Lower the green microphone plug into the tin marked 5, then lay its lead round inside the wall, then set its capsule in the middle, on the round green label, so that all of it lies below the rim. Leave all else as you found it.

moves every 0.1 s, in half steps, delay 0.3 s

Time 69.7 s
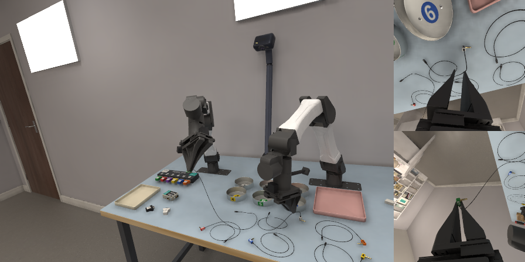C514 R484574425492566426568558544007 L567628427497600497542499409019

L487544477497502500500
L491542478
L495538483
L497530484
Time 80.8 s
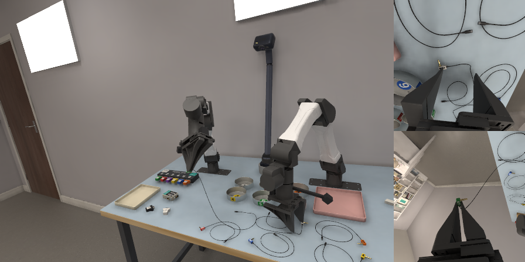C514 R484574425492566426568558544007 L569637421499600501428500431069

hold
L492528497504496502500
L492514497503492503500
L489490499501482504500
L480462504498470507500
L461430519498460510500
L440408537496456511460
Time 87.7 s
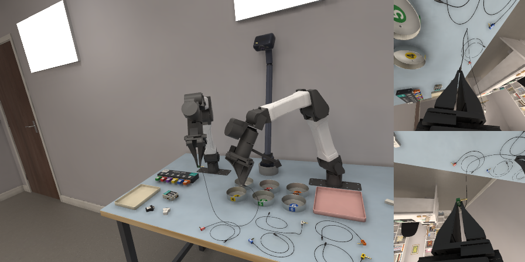C514 R493584454493584446599501490007 L531603446452587486460464416004

R616548574520568456500 L542374445463512533500
R621554567520568459500 L546376443458510531500
R625560560522568462500 L547376445457510530500
R627566550523568466500 L544376448454508530500
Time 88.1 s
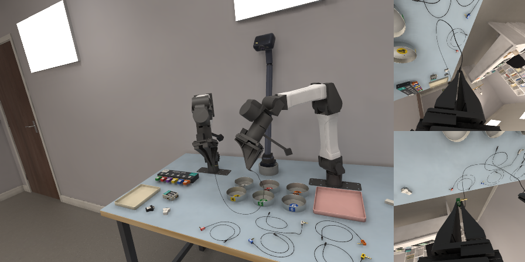C514 R509592467499591458592484463007 L537586440437575478463447424004

R627568538523570469500 L541376450453508528500
R627570526523572475500 L537376451452508527500
R625572518524574479500 L531378454449506527500
R617580509527578482500 L525380459447508525500
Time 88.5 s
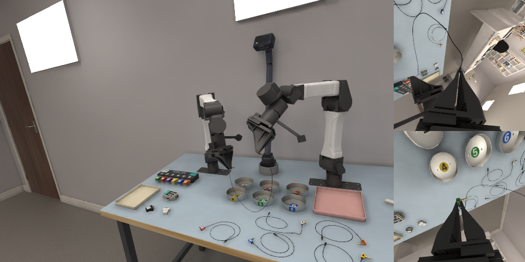C514 R527603477504596472576479439007 L544569433427560468470429436004

R606594500529580488500 L521386466446508526500
R590606493530584492500 L515392471446508524500
R573604489529582496500 L510398478448508522500
R555590486523576499500 L502408485452506521500
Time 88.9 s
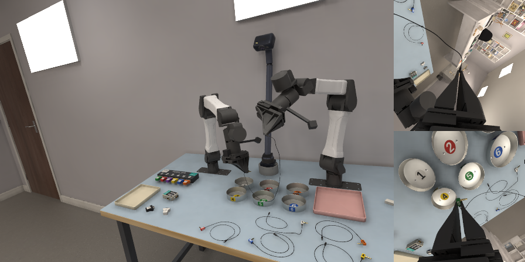C514 R545612481506598482554482418007 L549554428420543459478414453004

R538574485518568500500 L498420489458506519500
R523556487513556499500 L496438493467504514500
R515542490508542501500 L498452494475504511500
R509530495506528500500 L499466496481502509500
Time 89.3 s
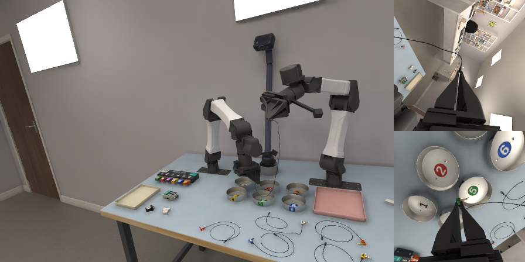C514 R554625480503600494525493403007 L550542425415527454485405472004

hold
hold
hold
hold
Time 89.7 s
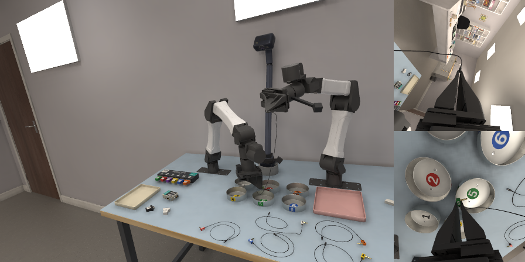C514 R555629479503600496509496400007 L549538425414520454488403481004

R494520490501498504500
R486524478498492507500
R486530475497488508500
R489532475494486505500
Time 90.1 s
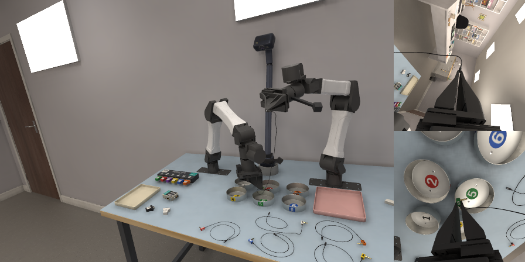C514 R555629479503600496507496400007 L548537425413519454489402482004

R493532477
R494536481
R495544488
R493552495
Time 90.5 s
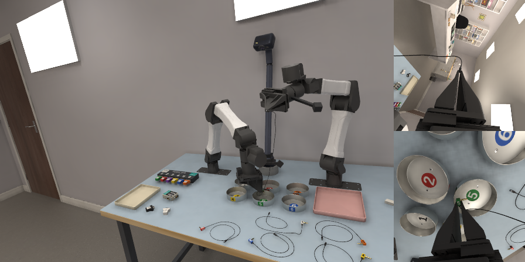C514 R554632477501600496511496401007 L548537425413519454489402482004

R493550498501498504500
R492542497
R493532495
hold
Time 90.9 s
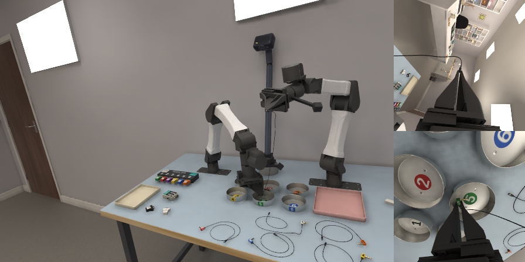C514 R554636476501600494513494401007 L548537425413519454489402482004

hold
hold
R491520502501498504509
hold
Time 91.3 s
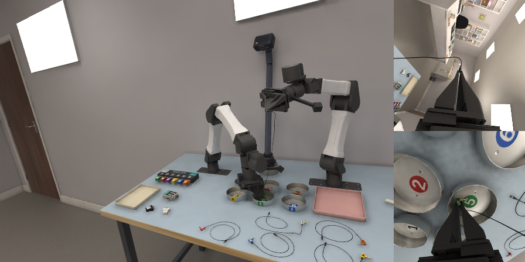C514 R554638475501600493513493401007 L548537425413519454489402482004

hold
hold
hold
R489510515507496505500
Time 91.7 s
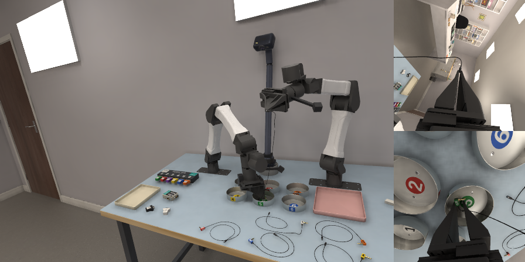C514 R555638474502600491513491401016 L548537425413519454489402482004

R489496515507492505500
R483468517504482504500
R475436520501474504500
R450404525498468504500
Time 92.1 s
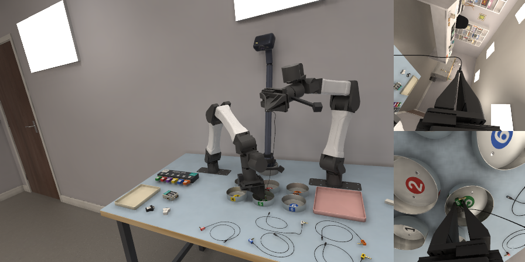C514 R554638474502600491513491401016 L548537425413519454489402482004

R422380529494468502500 L507490502
R392380534 L509488510496502504500
R371400542493484501500 L511484525494506502500
R358430553497494503500 L515476551493512504500
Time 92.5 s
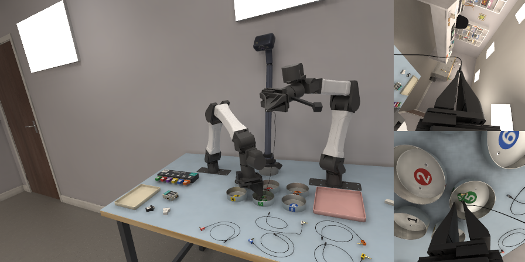C514 R550631477501600492523492403016 L548537425413519454489402482004

R353460566501504504500 L519466579490520504500
R354478573505512503500 L520464610490528504500
R360482568505518503500 L524466630489534502500
R362480561503524500500 L527472636489536499500
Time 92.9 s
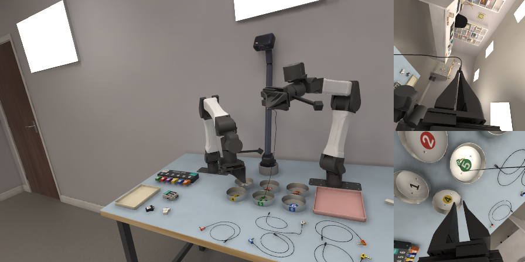C514 R530617480500599485523485404016 L550534429411516456490402484004

R365478555500530500500 L527480633489538496500
R365482553500534500500 L525490616490534495500
R369488551501536499500 L522498598489530494500
R384492547501532499500 L518502572492522494500
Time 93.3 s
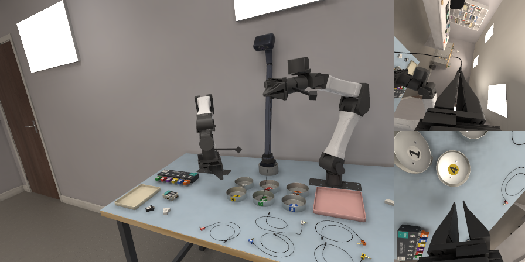C514 R508614487496599486509486401016 L553526449404508473494401492004

R404494542503528497500 L514504549493514493500
R431496534501518499500 L508508527495508494500
R457494524500512497500
R481494514
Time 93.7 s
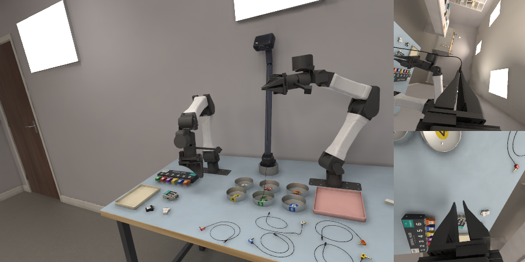C514 R487613493492599487488486402016 L556524462401507488494400496004

R494494508
hold
hold
hold
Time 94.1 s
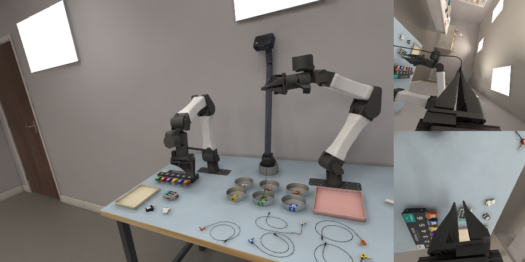C514 R481613496491599488482487403016 L556524463401508489492400497004

hold
hold
hold
hold
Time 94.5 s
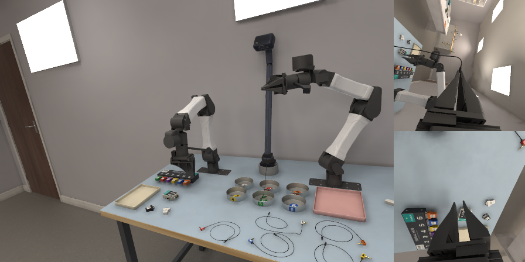C514 R481613496491599488482486403016 L556524463401508489492400497004

hold
hold
hold
hold
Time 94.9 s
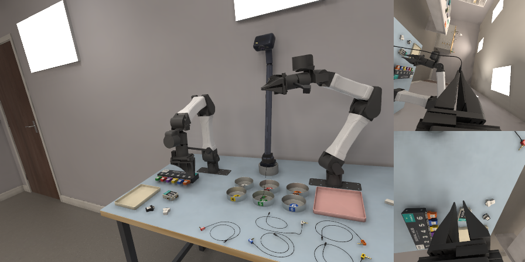C514 R481613496492599488482486403016 L556524463401508489492400497004

hold
hold
hold
hold
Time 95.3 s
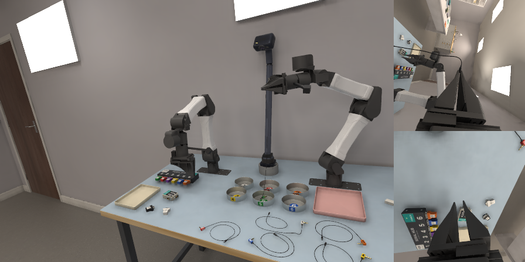C514 R481613496492599488482486403016 L556524463401508489492400497004

hold
hold
hold
hold
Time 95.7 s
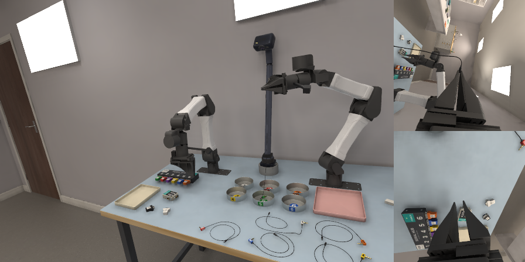C514 R481613496492599488482486403016 L556524463401508489492400497004

hold
hold
hold
hold
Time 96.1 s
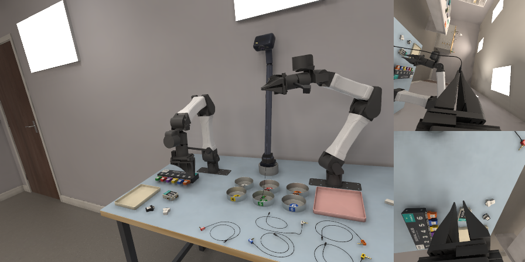C514 R481613496492599488482486403016 L556524463401508489492400497004

hold
hold
hold
hold
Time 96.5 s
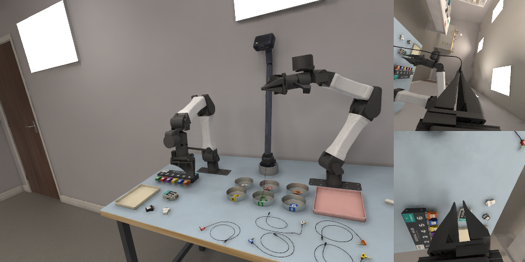C514 R481613496492599488482486403016 L556524463401508489492400497004

hold
hold
hold
hold
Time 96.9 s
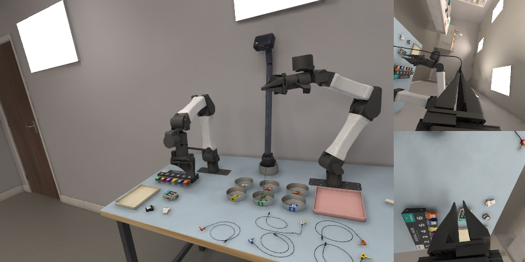C514 R481613496492599488482486403016 L556524463401508489492400497004

hold
hold
hold
hold
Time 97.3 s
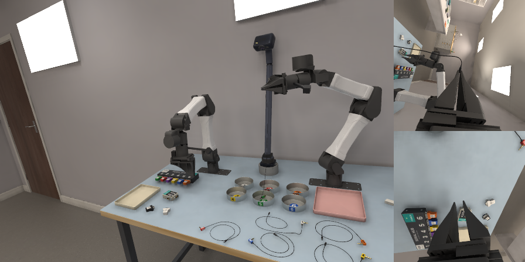C514 R481613496492599488482486403016 L556524463401508489492400497004

hold
hold
hold
L522510513499502496500
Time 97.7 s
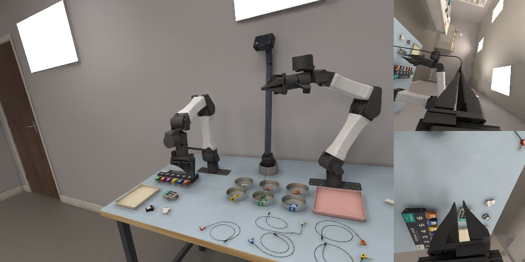C514 R481613496492599488482486403016 L556524464401508489492400497004

L539516527499506493500
L555524553499516490500
L561534572500524484500
L547544584500530482500
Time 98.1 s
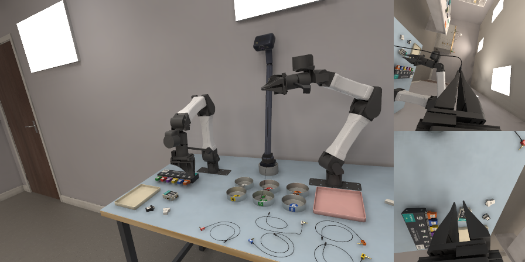C514 R481613496492599488482486403016 L557524464401508490492400498004

L527556588500532479500
L502562581500530476500
L487562573499526477500
L469560559497520476500
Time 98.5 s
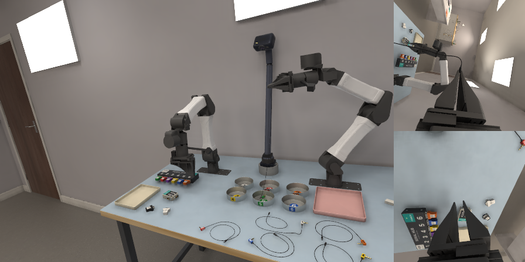C514 R481613496492599488482486403016 L565525476401510505490401500004

L453560550497516476500
L435566541497512476500
L425568536497508476500
L423564528497506476500
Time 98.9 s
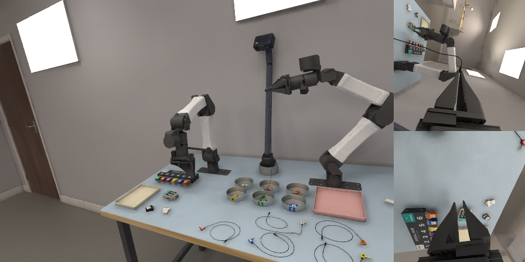C514 R481613496492599488482486403016 L563530487403517518483402503004

L421558519497502479500
L423552507500498479500
L430538493502494485500
L438524478505490488500
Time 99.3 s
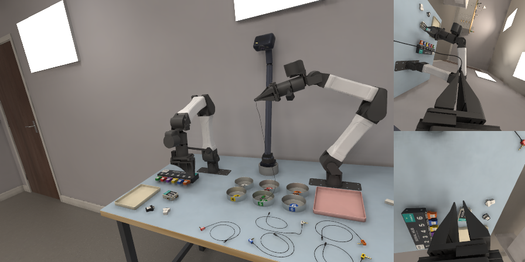C514 R481613496492599488482486403016 L552541491407531519469405506004

L440518468505486490500
L444518461506484489500
L449524457505482488500
L455528449507480486500
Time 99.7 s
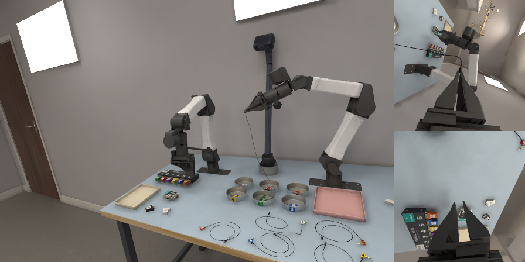C514 R481613496492599488482486403016 L542549489410542515459409505004

L464532441508480485500
L473536433508478482500
L482540428510476481500
L494544430510476478500
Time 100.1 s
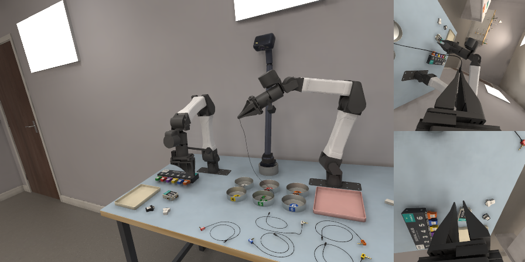C514 R481613496492599488482486403016 L535553482412547508452412500004

L506546434510476478500
L520548435513476478500
L529546437513474478500
L539546439516474478500
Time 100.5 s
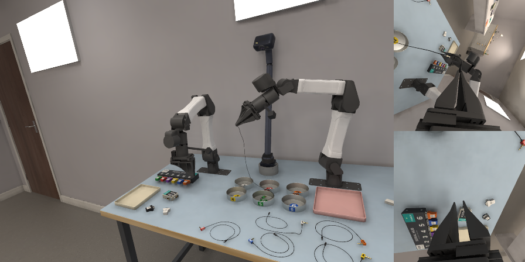C514 R481613496492599488482486403016 L532559472416555499446416492004

L547546445514474477500
L554548452516476475500
L562548461516476475500
L571550472519478476500
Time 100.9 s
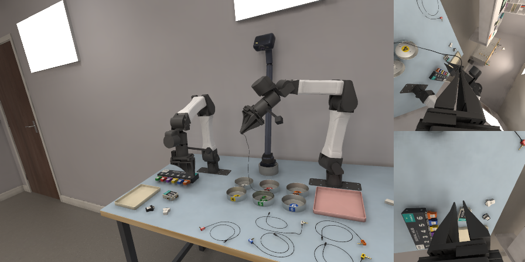C514 R481613496492599488482486403016 L537564462422562491441422481004

L579552484519480476500
L587554498519482476500
L591554513520484474500
L586552525520488474500
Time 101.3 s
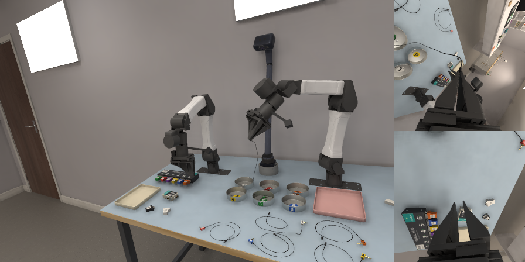C514 R481613496492599488482486403016 L543570456429569487436429470004

L580552533520490474500
L571556541520492474500
L565558549519494473500
L556558557519494473500
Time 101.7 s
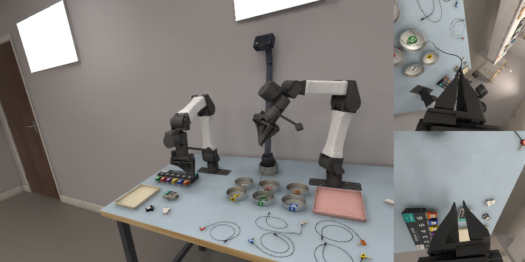C514 R481613496492599488482486403016 L554576457437577488432438462004

L547556560520494474500
L540554558520490474500
L534552553519488476500
L524556551520484474500
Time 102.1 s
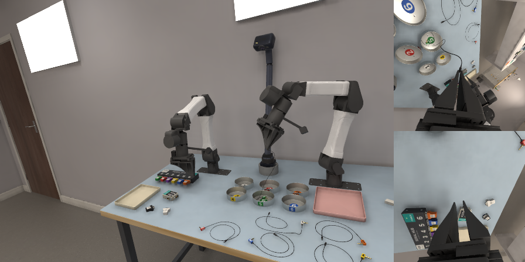C514 R481613496492599488482486403016 L560583464446584493426449457004

L513562548520478474500
L505568541522472473500
L498568540522464473500
L494566535522456473500
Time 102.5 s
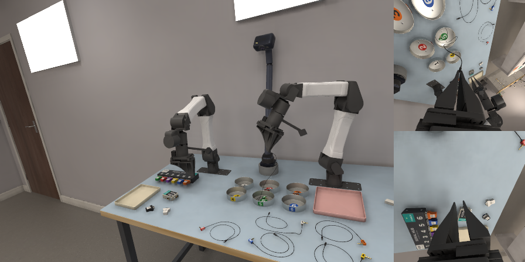C514 R481613496492599488482486403016 L563588471453588497424459450004

L488562529521450476500
L483554523521440479500
L479544516521432481500
L475536511519424486500
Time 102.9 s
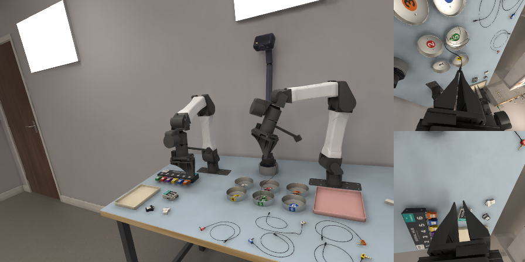C514 R481613496492599488482486403016 L561598476466594499428473436004

L477534507519418486500
L479536503519410486500
L482538497519400486500
L482538492519390486500
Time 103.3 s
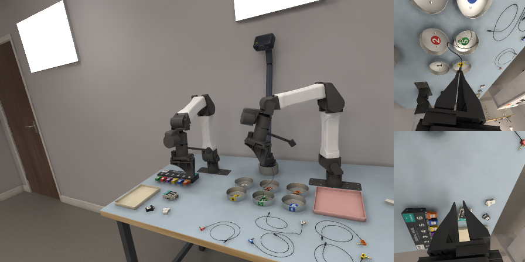C514 R481613496492599488482486403016 L558605478474597499448485416004

L484538490518380487500
L484538488519370491500
L484538488519360494500
L481540487517350498500
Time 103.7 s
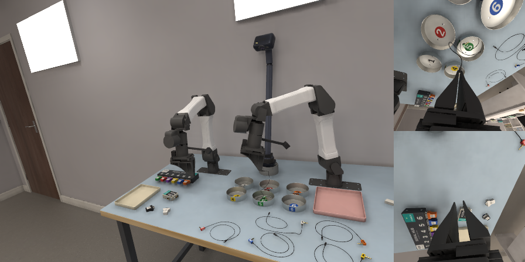C514 R481613496492599488482486403016 L555610477482598498489496401004

L477542486517340501500
L474546486517334501500
L475552484518330500500
L474550480517332501500
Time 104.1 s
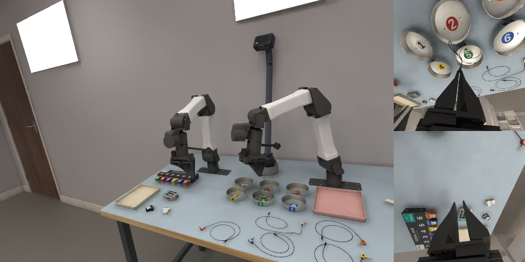C514 R481613496492599488482486403016 L553614475486599496548504413004

L475548477515336502500
L476544473513340502500
L478538469511346504500
L484528464510354505500
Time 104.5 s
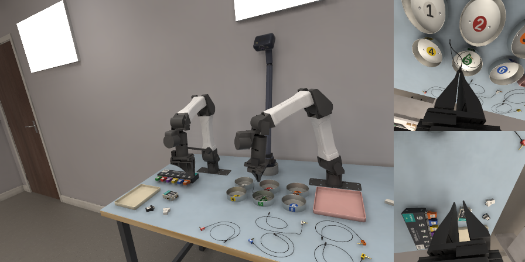C514 R481613496492599488482486403016 L552621473490599496594508468004

L488520462507366507500
L494510466505386509500
L495502470501408510500
L493496477501434510500
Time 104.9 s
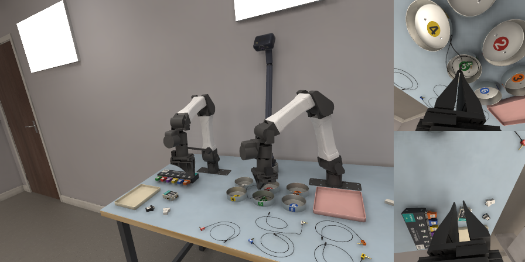C514 R481613496492599488482486403016 L551628470496600497595505531004

hold
L492494485498474507500
hold
hold
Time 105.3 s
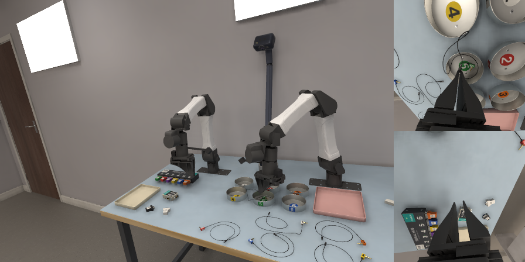C514 R481613496492599488482486403016 L552629467495600497578506562004

hold
L498486494
L498478494
L495460494
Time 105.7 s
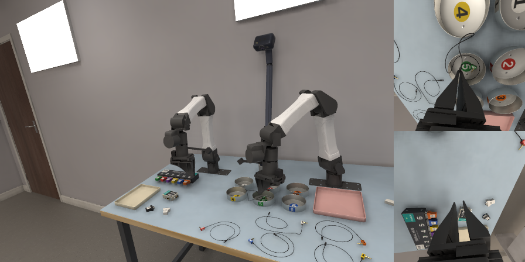C514 R481613496492599488482486403016 L551629466495600496575506566004

L493440495498498504500
L489414494
L489398494498498507500
L498392494497498508500
L509392495496496511500
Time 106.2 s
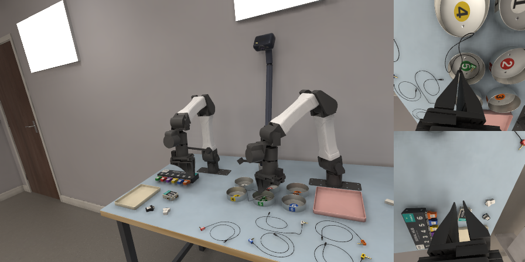C514 R481613496492599488482486403016 L550626466495600496575506566004

L519398494496494514500
L525402489493494517500
L526404485493492519500
L525406480492490521500
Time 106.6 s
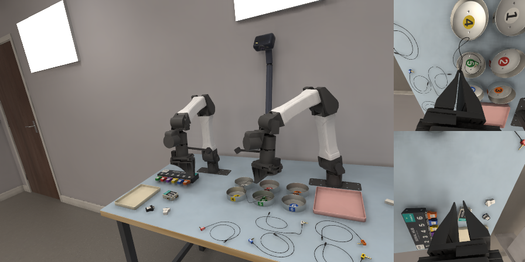C514 R481613496492599488482486403016 L548613465489599495574512566004

L530406479490488525500
L535410477488488526500
L541412474488486529500
L547420469487484528500
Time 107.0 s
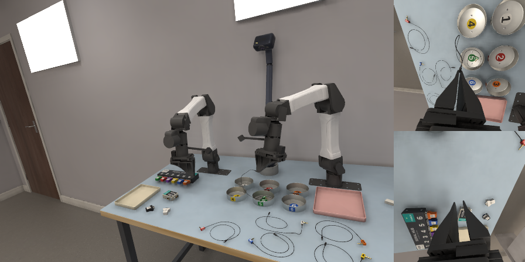C514 R481613496492599488482486403016 L551601464481598491571520568004

L554434468489482523500
L557450468490480519500
L556464472492482515500
L553472475494484511500
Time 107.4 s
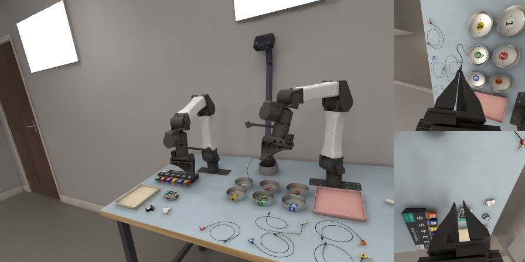C514 R481613496492599488482486403016 L556588460467593484562534570004

L542480479495486507500
L532488485498490504500
hold
hold
